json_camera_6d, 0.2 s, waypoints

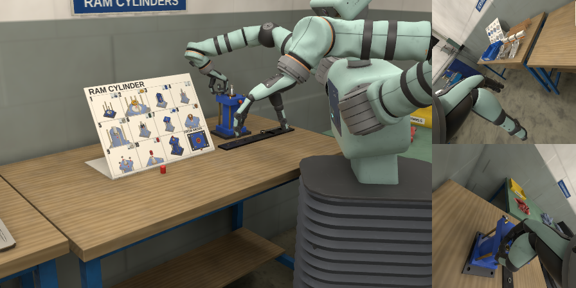R 13 -193 1830, -1 94 33, 97 -7 22, 0, tips 15 32 89, 16 42 90, 5 37 55. L 90 -29 897, -1 95 33, 96 -7 25, 81, tips 13 10 103, 18 -89 104, 3 -90 105. Base. Camera 576, 1 -94 -33
{"right": {"position": [0.013, -0.193, 1.830], "rotation": [-0.226, -0.327, 0.917, 0.974, -0.067, 0.216], "gripper": 0.000, "thumb": [0.015, 0.032, 0.089], "index": [0.016, 0.042, 0.090], "middle": [0.005, 0.037, 0.055]}, "left": {"position": [0.090, -0.029, 0.897], "rotation": [-0.264, -0.318, 0.911, 0.965, -0.074, 0.253], "gripper": 0.081, "thumb": [0.013, 0.010, 0.103], "index": [0.018, -0.089, 0.104], "middle": [0.003, -0.090, 0.105]}, "base": [0.000, 0.000, 0.000]}

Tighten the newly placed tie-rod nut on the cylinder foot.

{"right": {"position": [0.013, -0.191, 1.828], "rotation": [-0.319, -0.319, 0.893, 0.948, -0.098, 0.303], "gripper": 0.006, "thumb": [0.014, 0.023, 0.091], "index": [0.014, 0.054, 0.091], "middle": [0.005, 0.036, 0.060]}, "left": {"position": [0.090, -0.029, 0.896], "rotation": [-0.264, -0.319, 0.910, 0.965, -0.074, 0.253], "gripper": 0.081, "thumb": [0.013, 0.010, 0.103], "index": [0.018, -0.089, 0.104], "middle": [0.003, -0.090, 0.105]}, "base": [0.000, 0.000, 0.000]}
